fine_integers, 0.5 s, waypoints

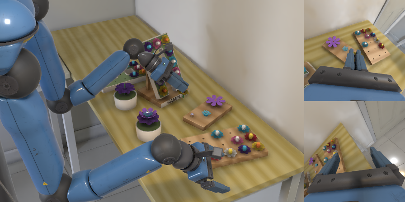R 568 -229 129, 74 18 -65, -11 -92 -38, 94. L 560 182 162, 73 -35 -58, -42 -91 0, 9. Base. Camera 252 -1011 922, 13 82 -55, 98 -17 -2
56801,-22931,12906,-25761,3694,-11087,9400,56006,18185,16183,25687,-5715,13144,856,0,0,0

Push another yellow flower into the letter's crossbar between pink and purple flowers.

56796,-22925,12906,-25767,3699,-11090,9400,42177,32335,19245,26644,-3843,13373,886,16,1,1
